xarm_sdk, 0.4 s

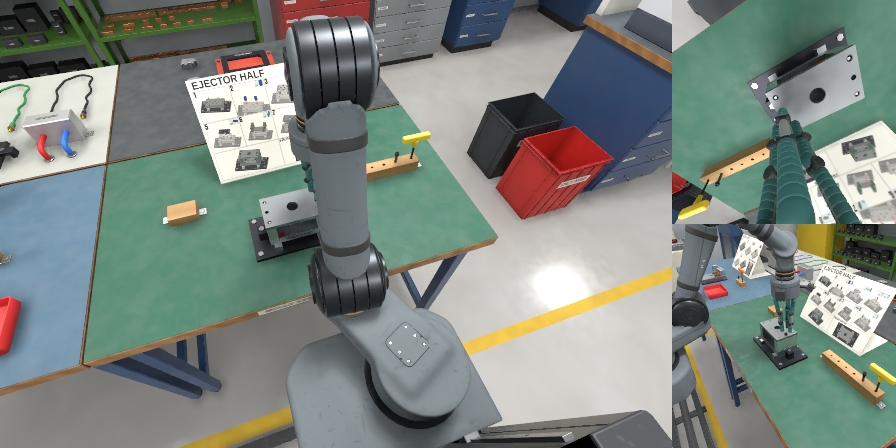R 521 27 149, 1 0 -100, -25 97 0, 20. Base. Camera 8 146 748, 54 -18 -82, -31 -95 0
arm.set_servo_cartesian([521.1, 26.6, 148.9, 180.0, 0.5, -165.5])
arm.set_gripper_position(135)
base.move(0.0, 0.0, 0.0)

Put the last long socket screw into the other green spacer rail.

arm.set_servo_cartesian([539.9, -15.9, 172.9, 180.8, -0.2, -136.3])
base.move(0.0, 0.1, 0.0)
